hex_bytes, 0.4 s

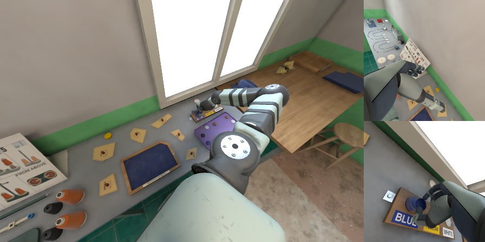R 119 657 555, 0 100 -1, -18 1 98, 13, tips 15 20 91, 15 55 93, 5 37 55, -8 35 49. L -398 81 97, 7 56 82, 89 -40 20, 81, tips 13 10 103, 18 -89 104, 3 -89 105, -11 -90 102. Base. Head -50 54. Camera 706, 0 81 59, 100 0 0

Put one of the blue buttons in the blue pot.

82C817821800800800FFF8008008008008008008008008008008008007FC8077FA800800800000800800800800800800800800800800800800800800800800800
